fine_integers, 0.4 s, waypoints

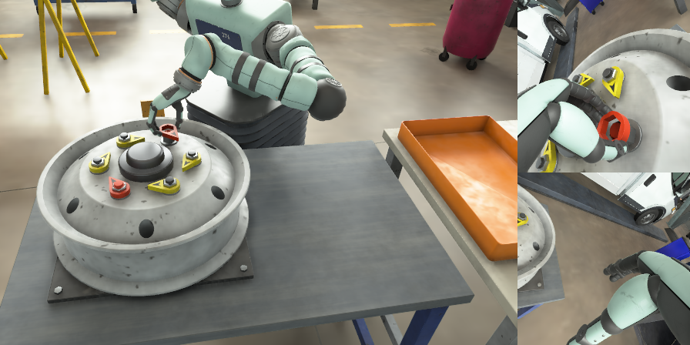R 455 -105 469, 0 0 -100, 100 0 0, 81, tips 13 -10 103, 18 89 104, 3 90 105. L 513 190 215, 0 0 -100, -94 34 -1, 34, tips 13 -15 104, 19 -61 105, 4 -62 105. Base. Camera 1041 890 783, -61 -48 -63, -64 76 4
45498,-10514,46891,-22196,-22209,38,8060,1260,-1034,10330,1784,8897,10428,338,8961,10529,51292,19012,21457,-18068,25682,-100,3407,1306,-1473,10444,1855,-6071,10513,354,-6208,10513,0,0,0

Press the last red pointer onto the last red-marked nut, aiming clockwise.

45478,-10534,46896,-22200,-22211,41,8060,1258,-1031,10331,1785,8896,10429,337,8961,10529,51251,18952,20026,-18062,25691,-103,1911,1389,-2879,10166,1787,-5183,10333,400,-5705,10399,-2,-1,-4
